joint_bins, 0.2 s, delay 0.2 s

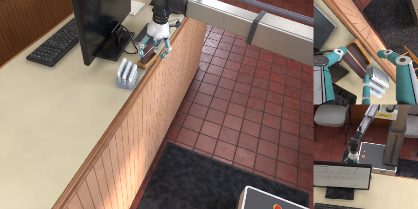R joints -78 203 203 0 -83 -122, 225 861 79, 2 13 -99, -93 -35 -6, 87, tips 0 -59 146, 35 20 146, -47 30 146. Torso joints 840. Camera -623 530 733, 64 23 -73, 38 -92 5

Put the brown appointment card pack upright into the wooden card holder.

128 128 128 128 128 128 130 128 133 128 122 125 127 134 124 127 127
